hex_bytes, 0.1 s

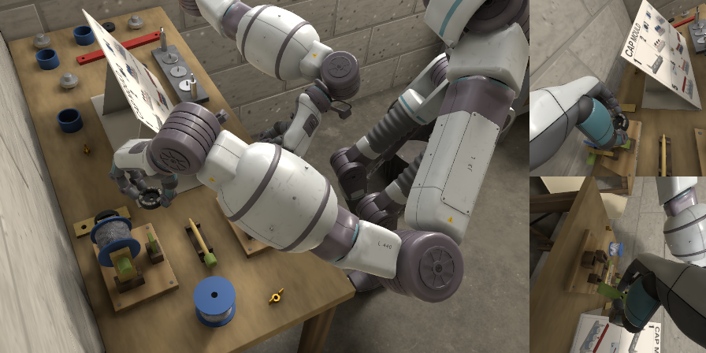R 8 810 739, -82 57 5, -7 -1 -100, 8, tips 24 37 133, 27 76 135, 9 55 79. L -192 754 589, 0 100 0, 89 0 -46, 41, tips 22 -26 153, 30 -87 155, 6 -87 154. Base. Camera 933, 3 76 64, 100 -3 0

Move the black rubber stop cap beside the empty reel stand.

80786B7B973A6FD789FFF8008008008008008008008008007E792A862800802752C72800800800800800800800800800800800800
